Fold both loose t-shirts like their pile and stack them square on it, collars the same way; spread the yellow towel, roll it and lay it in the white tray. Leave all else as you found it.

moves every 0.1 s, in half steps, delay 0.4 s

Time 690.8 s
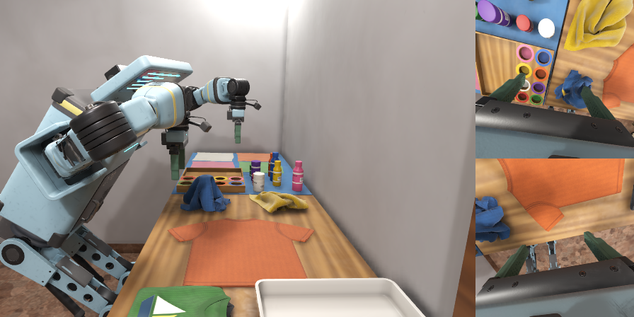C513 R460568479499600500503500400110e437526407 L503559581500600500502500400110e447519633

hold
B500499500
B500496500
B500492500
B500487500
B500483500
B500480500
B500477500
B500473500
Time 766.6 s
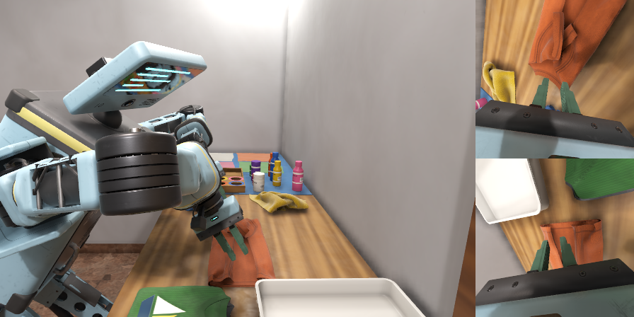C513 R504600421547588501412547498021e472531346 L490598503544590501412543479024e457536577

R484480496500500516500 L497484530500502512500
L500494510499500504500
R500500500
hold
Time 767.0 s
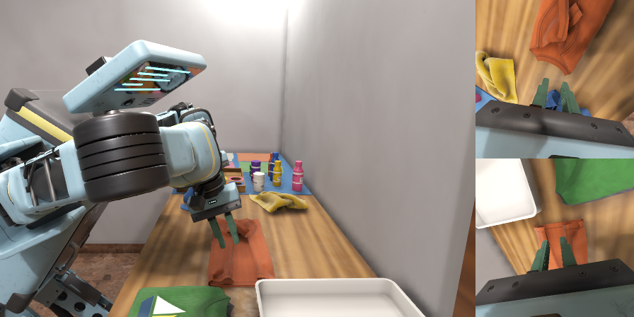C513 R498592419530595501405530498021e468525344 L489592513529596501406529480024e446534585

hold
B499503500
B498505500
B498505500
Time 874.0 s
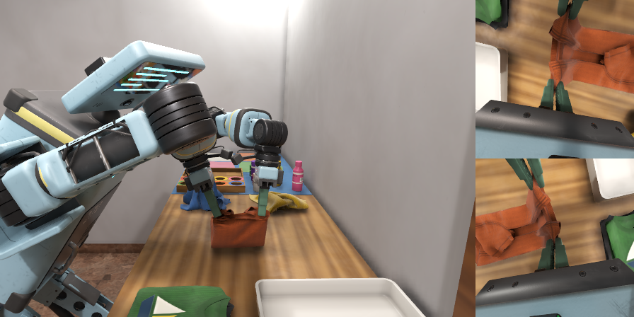C513 R490588449538592488503486401004e479517381 L518587450491599486498514599006e482535524

B499532500
B500532500
B500530501
B499526501
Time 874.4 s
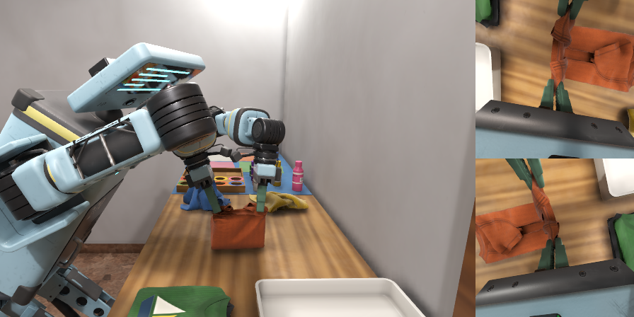C513 R490588457538592488503486401004e478517390 L518587459491599486498514599006e481535532

B499521500
B500514500
B500506500
hold
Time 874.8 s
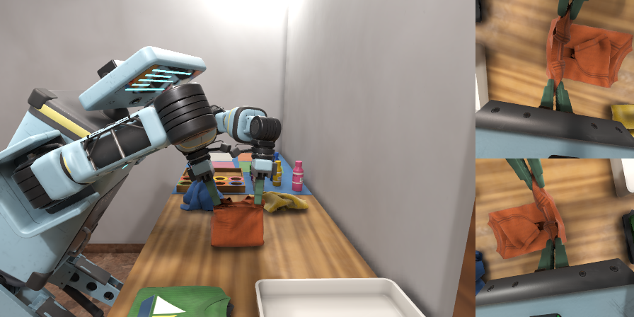C513 R489588471538592488503486401004e478517404 L517587473491599486497514599006e480535546

hold
hold
hold
hold
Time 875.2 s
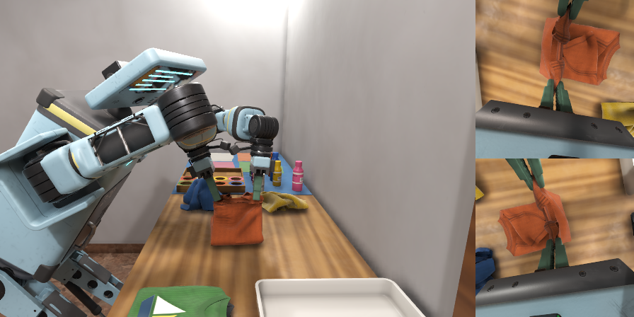C513 R489588478538592488503486401004e477517410 L517587480491599485497514599006e480535553

hold
hold
Re507514497
Re513530496
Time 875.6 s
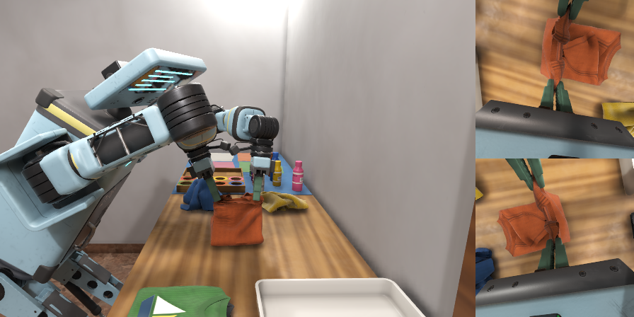C513 R489588478538592488503486401004e477517410 L517587479491599486497514599006e480535553

Re515536494
R499502504e512530500 L499502504498500500500
R498506514498500502500e509520518 L498508514494500499500
R496512526495500503500e507508533 L496512524490500500500
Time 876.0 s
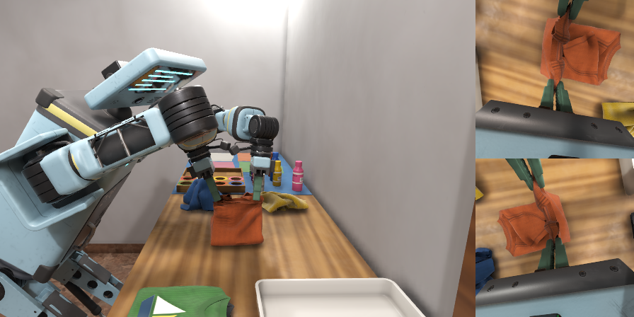C513 R489588478538592488503486401004e478518410 L516587479491599486497514599006e480535553

R497514532495502505500e502492539 L498514528486500500500
R497518530497502506500e502498539 L498518528486500500500
R498518526497502504500e503504535 L496520526488500500500
R496520526497500504500 L496520524488500500500
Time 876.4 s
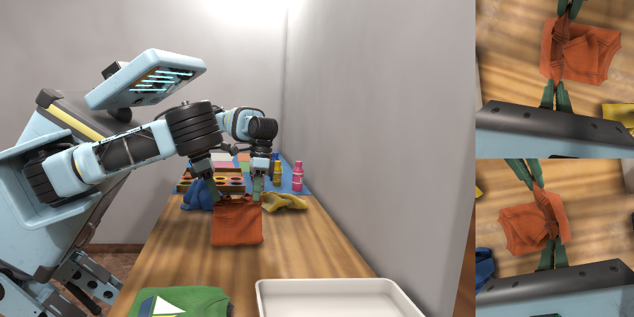C513 R488589480537592487503485401004e480524411 L516588481492598483497517599006e480536555

R498518526497500504500 L498518524486500498500
R498520526495500505500 L500520526486500498500
R500522526493500503500 L500522526486500500500
R500526526492500501500 L498526524484500500500
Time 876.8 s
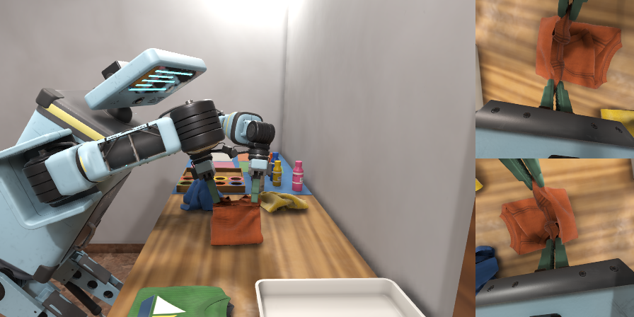C513 R488593486534593484502483402004e481524419 L516592487492596473497526596006e479539566

R500526524490500498500 L498528524484500500500
R498526524490500498500 L498528524484500500500
R499526522492500499500 L499526522484500500500
R499526520492500501500 L501526520484500500500e483524534
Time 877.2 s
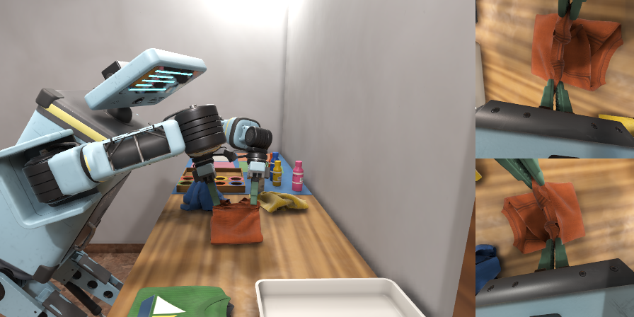C513 R487597492531593481503479402004e482527427 L515597492492593463498537593006e476545576

R500524516494500501500 L499524518488500500500
R500522514496500499500 L500522516492500501500
R500520514496500499500 L500522512492500501500
R500520512496500499500 L500520512492500499500
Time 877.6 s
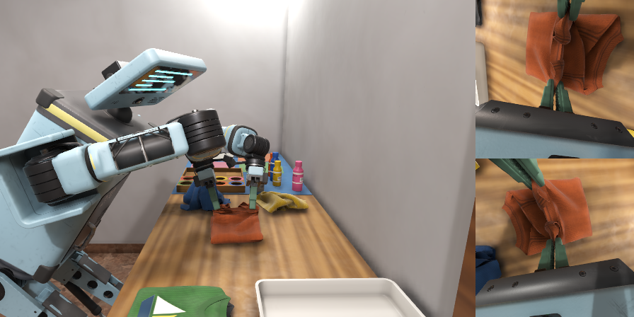C513 R487603497532591474503472404004e481530436 L515602497493588452498548588006e473552585

R500520510496500499500e499520518 L498518512492500499500
R499516508496500499500e499522518 L501514508492500499500
Re501514506 L499510504
R500500502
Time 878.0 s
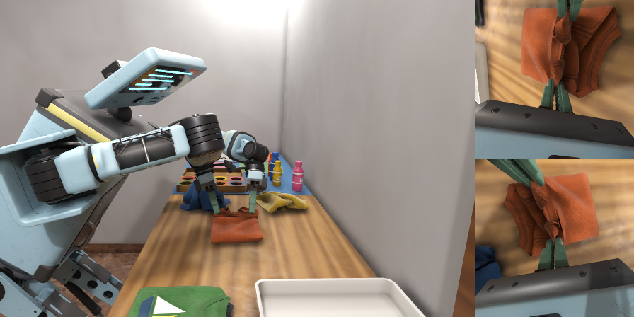C513 R487608500532590471503468405004e481534443 L515607500493584446498554584006e470556589

hold
R500502500
hold
hold
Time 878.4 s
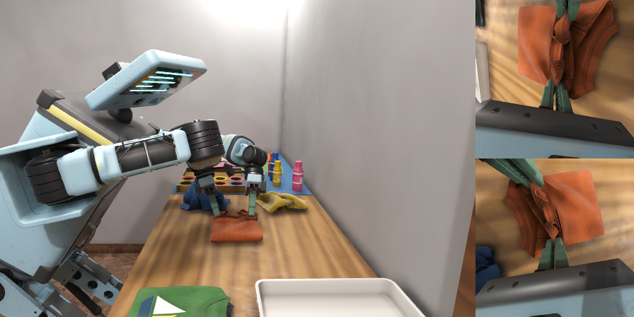C513 R487610501532589469502466406004e481537446 L515610502493582442498558582006e468560592

R500500502502500500500 L502500502
R499500506504500501500 L501500506
R501502508506500501500 L499500508
R501502508508500501504 L499500506500500500503
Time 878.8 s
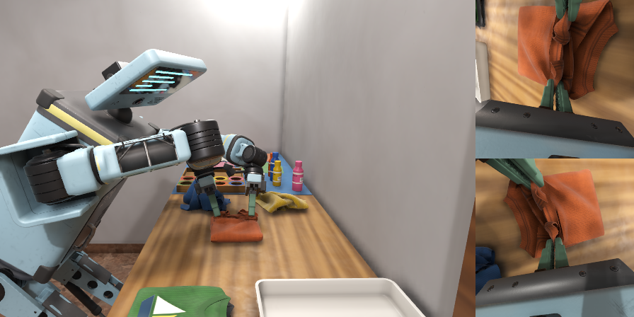C513 R487611501532589469502466406004e481537446 L515610502493582443498557582006e468560592

L499500504
R500500500502500500510 L500500502500500502507
R500498502 L500500502
R500498502500500500508 L502500502500500500508
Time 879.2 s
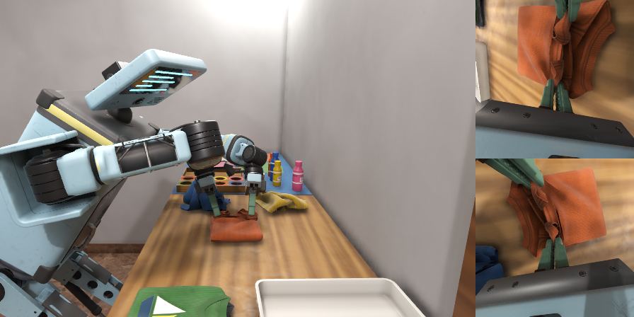C513 R487611503531591472503469405004e481538445 L515610503493582443498557582006e468560593

hold
R502498502 L499498504
R500496510506500499500 L498494510
R500492516510500500500 L500492516
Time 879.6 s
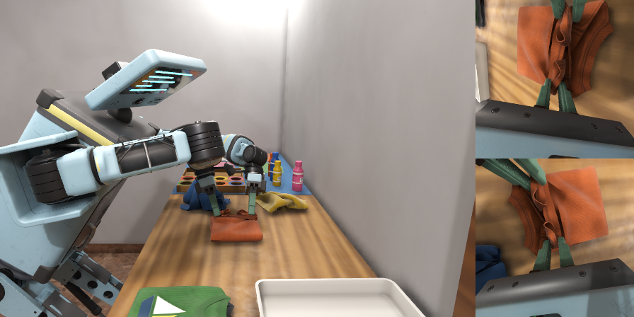C513 R487611503531591473503471404022e481538444 L515610504493581443498557582022e467560593

R499490518514500500500 L499490518
R499490520514500500500 L499490520e492492511
R499492520514500500500 L499490520e492490511
R499490520514500500500 L499490518502500500500e495492507
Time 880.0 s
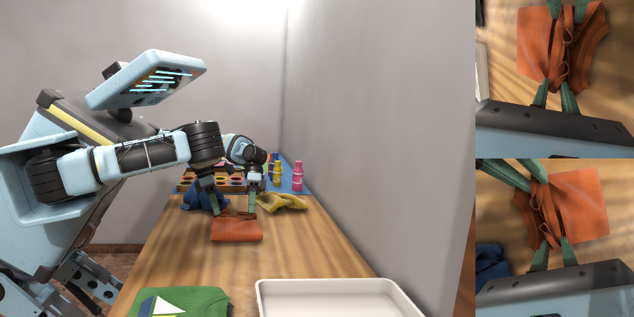C513 R487610504531592476502474404024e481538444 L515609505493582443498557582024e467560594

R498480512510500500500 L502482514510500502500e502480498
R497468504508500499500 L505470507518500501500e512464486
R498464500506500501500 L506464503522500499500
R498464498506500501500 L504464503524500500500
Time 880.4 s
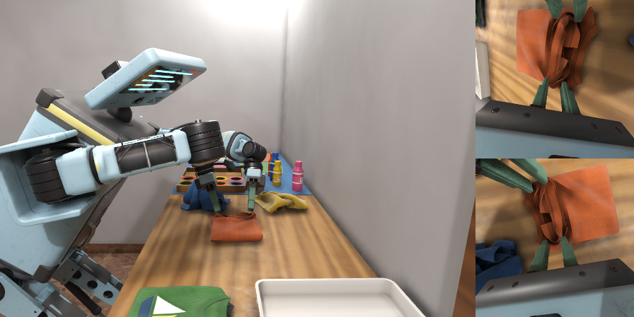C513 R487608509531594485502484401024e481537443 L515607509493582443498557582024e465559597

R496462499506500501500 L505464505524500502500
R497464495506500499503 L504468501522500501504
R497474479 L505476483520500501500
R498484461502500498504 L503484464518500501503
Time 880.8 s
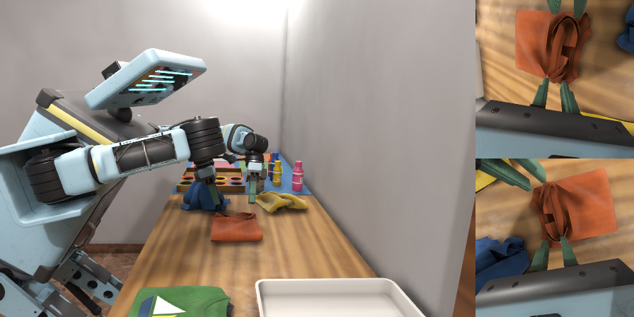C513 R486601510531595491502490401024e482535440 L516601511493589454498546589024e467553595

R499490453505500497500 L505488452516500500500e525472443
R499490451505500497503 L505488452514500500503
R499490451503500496500 L503488454514500500500
R499490453502500498503 L505488454516500500504
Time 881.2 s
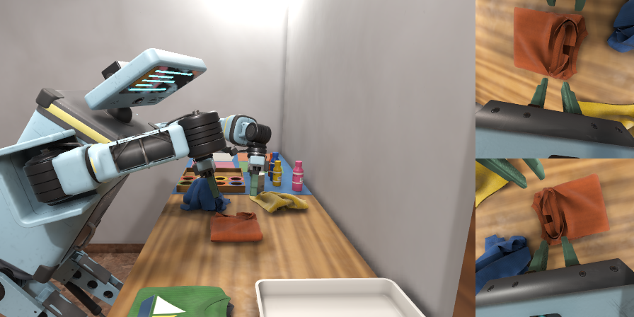C513 R486595507532595494502493400031e482531436 L516595509492595469497531595031e471545588

R499490453502500498500 L505488454516500500500
R499490451503500496504 L505488454514500500503
R497490451503500496500 L505488454514500500500e511478429
R497490453503500496503 L503488454516500500503
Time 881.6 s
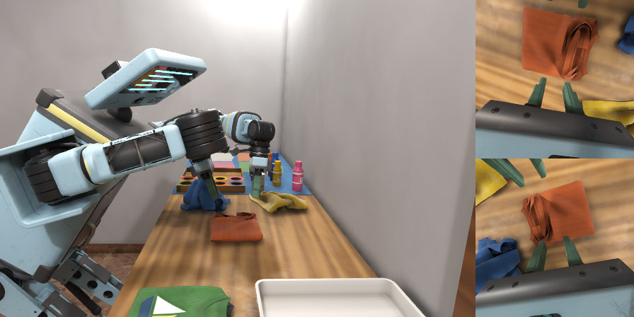C513 R486592496534594497502496400037e483529424 L517592499492598480497520598038e476540575

R499490453502500498500 L503488454516500498500
R499492455502500498500 L504490458514500500500
R500494472 L504494474
hold
